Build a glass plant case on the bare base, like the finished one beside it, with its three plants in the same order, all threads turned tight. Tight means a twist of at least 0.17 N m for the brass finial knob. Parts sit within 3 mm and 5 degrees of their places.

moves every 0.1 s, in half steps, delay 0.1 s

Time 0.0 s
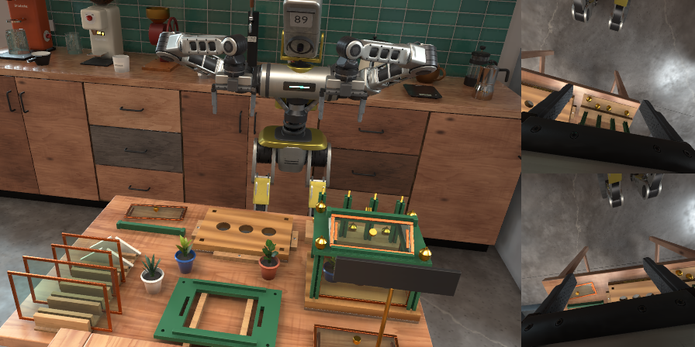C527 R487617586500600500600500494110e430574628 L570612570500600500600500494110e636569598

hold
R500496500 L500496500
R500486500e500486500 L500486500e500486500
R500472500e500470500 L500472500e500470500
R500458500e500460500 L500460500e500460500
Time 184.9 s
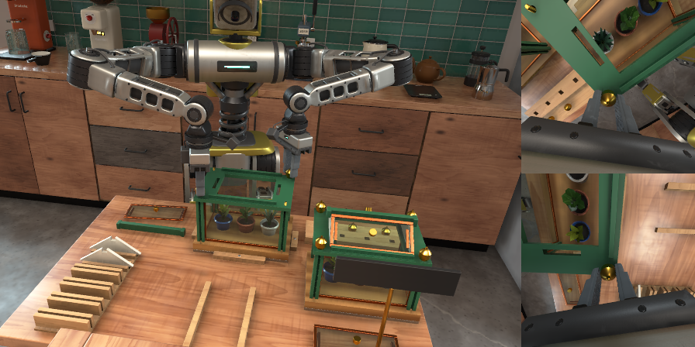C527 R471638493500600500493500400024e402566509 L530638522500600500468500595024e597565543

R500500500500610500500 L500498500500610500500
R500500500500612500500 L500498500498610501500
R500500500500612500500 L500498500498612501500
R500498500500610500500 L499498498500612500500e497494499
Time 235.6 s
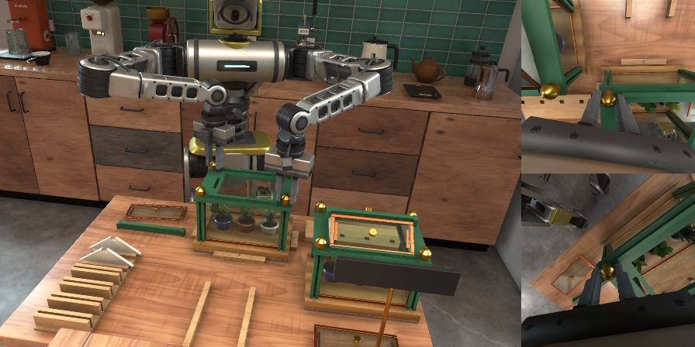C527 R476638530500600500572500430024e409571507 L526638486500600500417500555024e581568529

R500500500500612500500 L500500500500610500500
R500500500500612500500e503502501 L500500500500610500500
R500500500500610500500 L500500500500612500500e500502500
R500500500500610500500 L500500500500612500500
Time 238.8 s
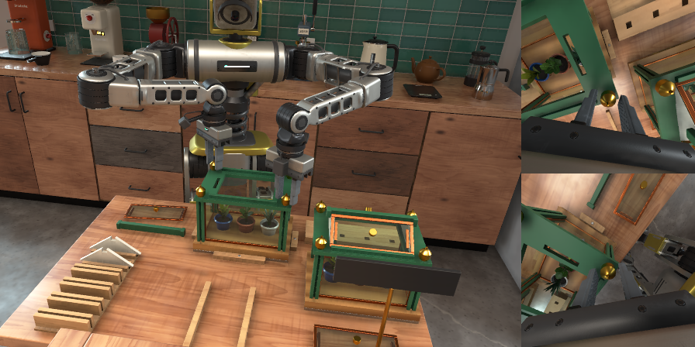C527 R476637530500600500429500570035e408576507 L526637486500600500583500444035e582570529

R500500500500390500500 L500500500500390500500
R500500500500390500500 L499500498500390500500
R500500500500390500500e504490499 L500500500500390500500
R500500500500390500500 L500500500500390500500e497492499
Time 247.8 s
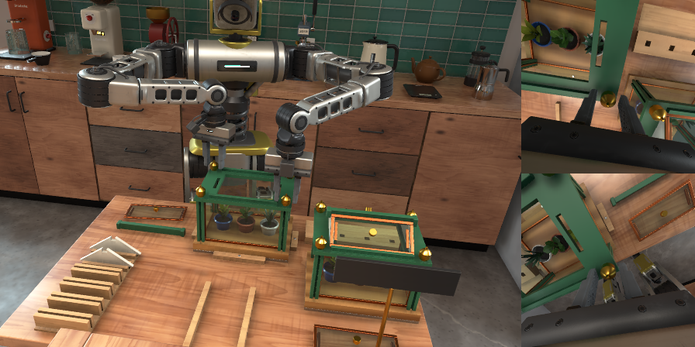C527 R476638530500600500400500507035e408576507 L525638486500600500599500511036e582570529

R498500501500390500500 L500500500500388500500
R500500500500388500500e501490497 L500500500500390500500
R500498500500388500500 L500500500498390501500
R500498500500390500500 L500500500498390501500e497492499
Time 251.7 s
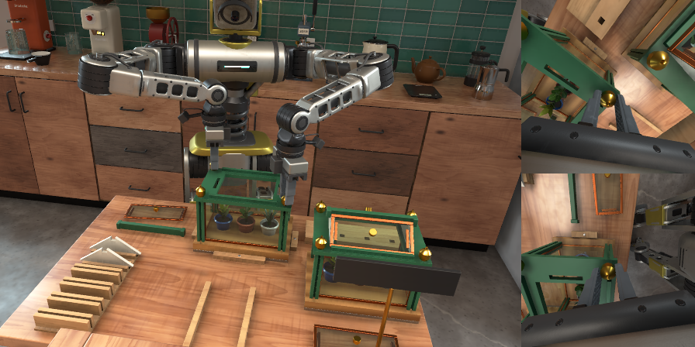C527 R476638530500600500493500600024e409568507 L526638486500600500526500403024e580564529

R500500500500600500500 L500500500500598500500
R500500500500608500500 L498500501500608500500
R500500500500610500500e500500500 L498500501500612500500
R500500500500610500500 L498500501500612500500
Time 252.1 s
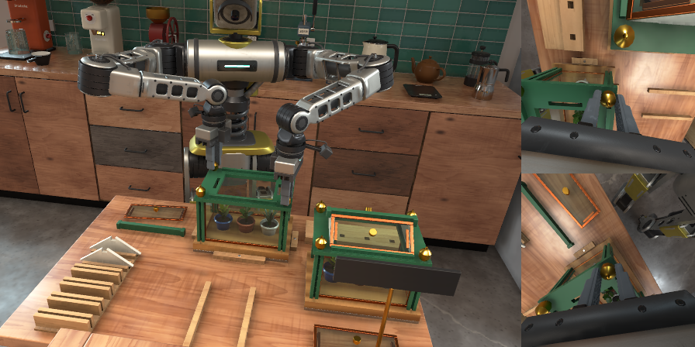C527 R476638530500600500564500577024e409569507 L526638485500600500451500413024e581566529

R500500500500610500500 L499500503500610500500
R500500500500612500500 L501500502500610500500e503502501
R500500500500612500500 L501500502501612502500
R500500500500610500500 L501500502502612499500
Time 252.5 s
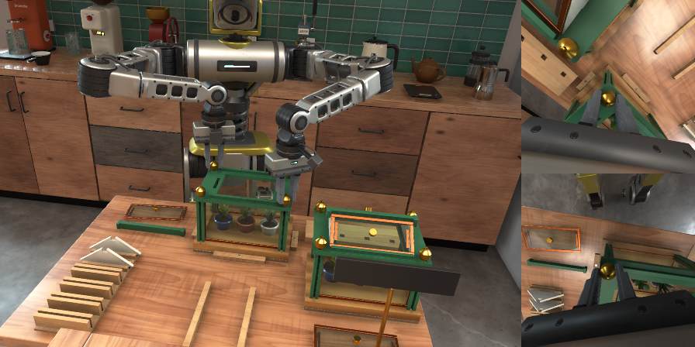C527 R476638530500600500600500505024e409570507 L526638485500600500403500477024e581567529

R500500500500610500500e498504501 L501500502500610500500
R500500500500610500500 L501500502500610500500
R500500500500610500500 L501500502502610499500
R500500500500612500500e500502500 L503500501502610499500e497498499
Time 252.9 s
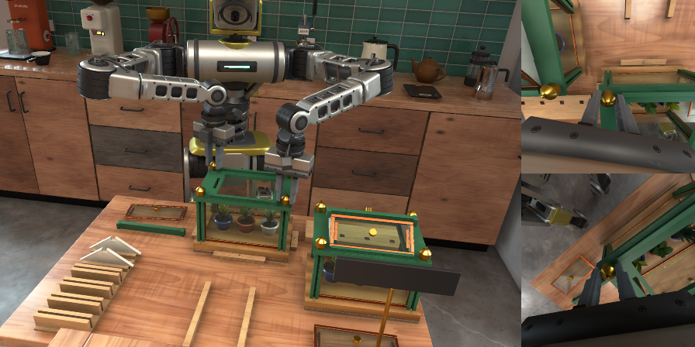C527 R476638530500600500564500423024e408572507 L525638486500600500423500564024e581569529

R500498500500612500500 L503500501500610500500
R500498500500610500500 L503500501500610500500
R500498500500610500500 L502500499500612500500
R500498500500610500500 L502500499500612500500
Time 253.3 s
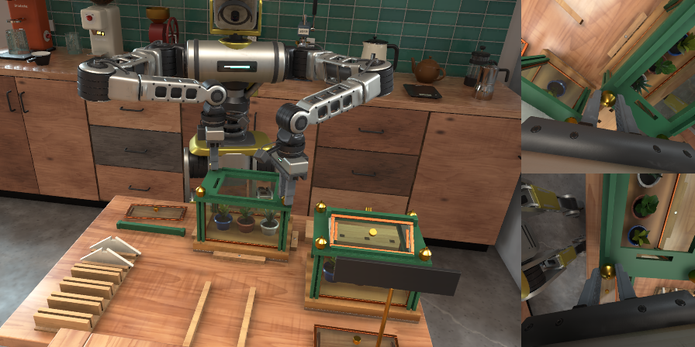C527 R476638530500600500497500400024e408573507 L525638486500600500484500599024e582569529

R502498499500610500500e500504500 L502500499500610500500
R502498499500612500500 L502500499500610500500
R500498500500612500500 L502500499500610500500
R500498500500610500500 L502500499499610498500
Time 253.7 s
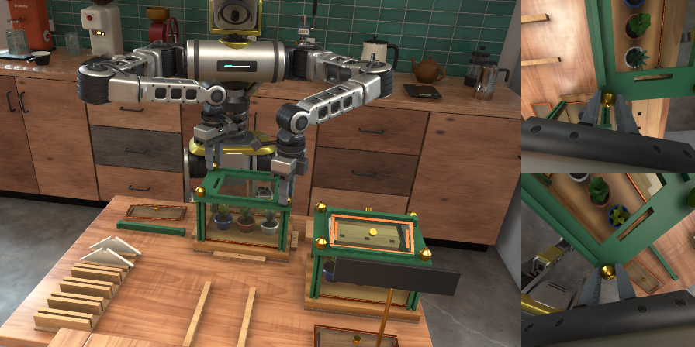C527 R476638530500600500418500442024e408575507 L525638486499600500569501572024e582570529

R500498500500610500500e502502499 L501500497499610498500e497494499
R500498500500610500500 L501500497500610500500
R500498500500610500500 L501500497500612500500
R500498500500612500500 L500498500500612500500
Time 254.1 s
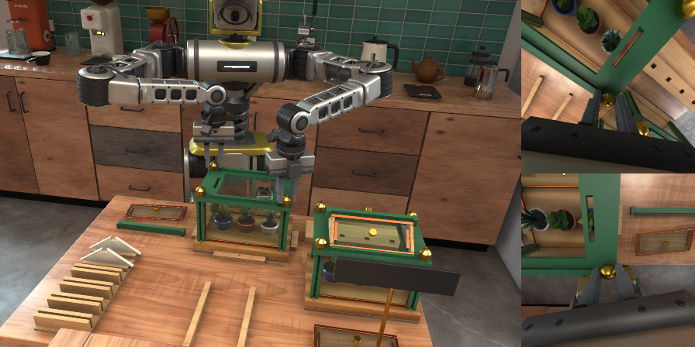C527 R476638530500600500402500521024e408576507 L526638486500600500600500498024e582570529

R500498500500612500500e500502500 L500498500500610500500
R500498500500610500500 L500498500500610500500
R500498500500586500500 L500498500500586500500
R500498500500542500500 L498498501500542500500
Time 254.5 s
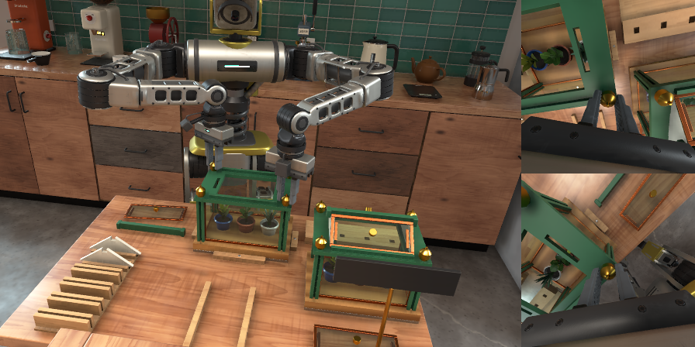C527 R476638530500600500435500576024e408578507 L526638486500600500578500438024e582571529

L498498501500512500500
hold
R500498500500500500500
R500498500500500500511 L500498500500500500511
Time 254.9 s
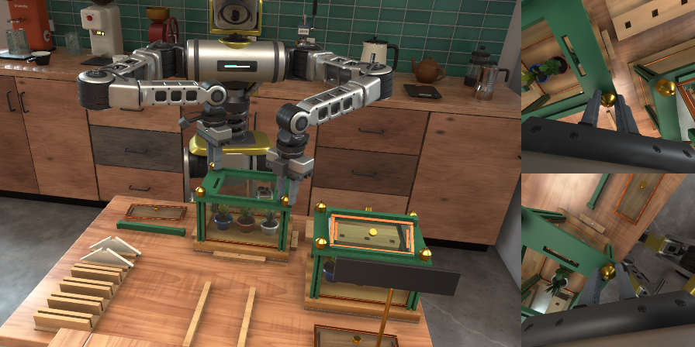C527 R476638530500600500439500579024e408578507 L526638486500600500575500434024e582571529

hold
hold
hold
R500500500500476500500 L500502500500476500500
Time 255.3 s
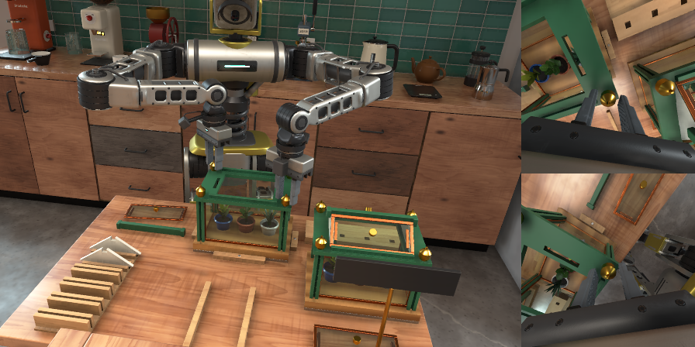C527 R476638530500600500439500579035e408578507 L526638486500600500575500434035e582571529

R500500500500434500500 L500502500500434500500
R500500500500404500500 L500500500500404500500
R500500500500394500500e504488499 L500500500500394500500e500494500
R500500500500394500500 L500500500500394500500
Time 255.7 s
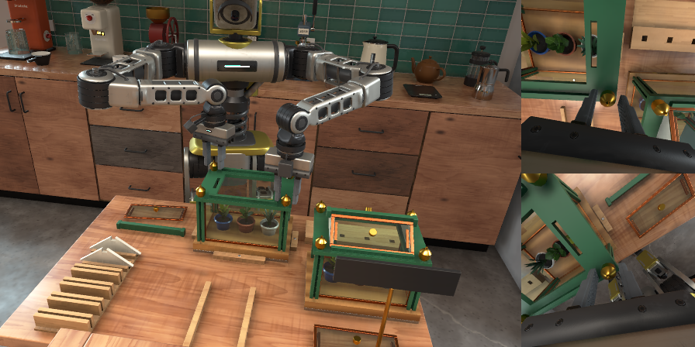C527 R476638530500600500402500519035e408576507 L526638486500600500600500499035e582571529

R500500500500392500500 L500500500498394501500
R500500500500392500500 L500500500498394501500
R500500500500392500500e502492499 L500500500500392500500
R500500500500394500500 L500500500501392502500
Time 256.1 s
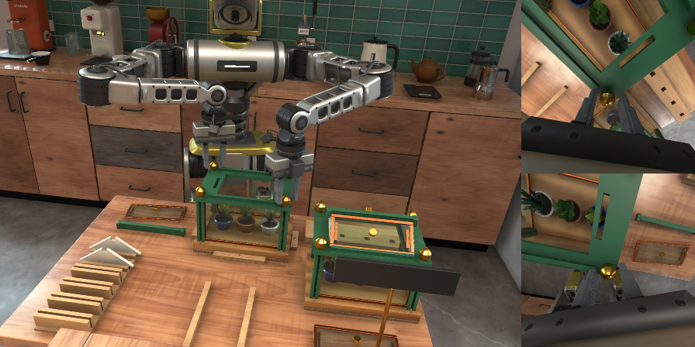C527 R476638530500600500413500451035e408575507 L526638486500600500577500563035e582570529

R500500500500394500500 L500500500500394500500e501488502
R501500502500392500500e499490498 L500500500500394500500
R501500502500392500500 L500498500500394500500
R500500500500392500500 L500500500500394500500
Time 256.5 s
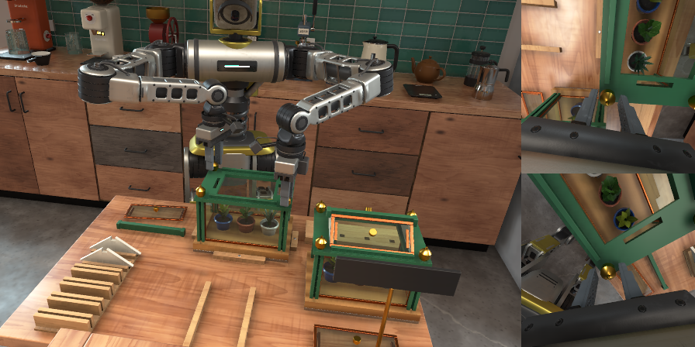C527 R476638530500600500474500403035e409573507 L526638485500600500509500600035e581568529

R499500498500392500500 L501502502500394500500
R499500498500394500500 L498500501500392500500
R500500500500394500500e500490500 L500500500500392500500
R500500500500392500500 L500500500500394500500
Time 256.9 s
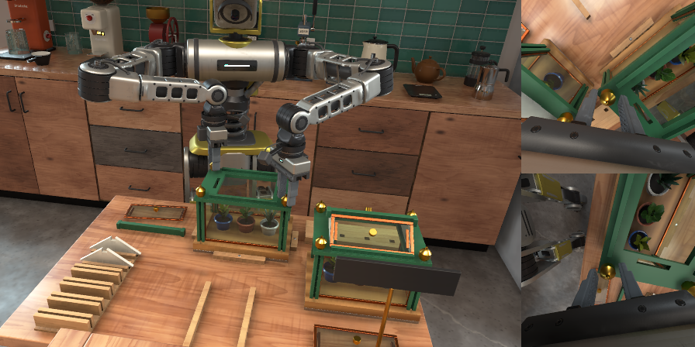C527 R476638530500600500560500420035e409572507 L526638486500600500428500569035e581569529

R501500502500392500500 L500500500500394500500e501490502
R500498500500394500500 L500498500500394500500
R498500501500392500500 L500500500500394500500
R500500500500392500500e500490500 L500500500500394500500
